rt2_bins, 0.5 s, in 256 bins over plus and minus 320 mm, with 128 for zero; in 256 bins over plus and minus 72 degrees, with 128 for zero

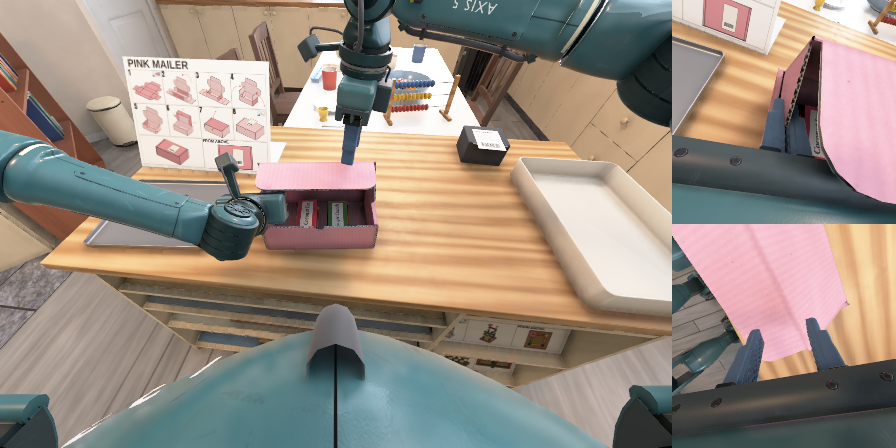R 499 -27 1037, 4 9 -100, 97 -22 2, 48. L 507 146 919, 88 2 -47, 4 -100 2, 2. Base. Head 0 48. Camera 108 0 1273, 67 0 -74, 0 -100 0

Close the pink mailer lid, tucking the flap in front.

0 130 139 117 121 133 148 138 128 128 128 128 128 128 213 128 128 128 128 128
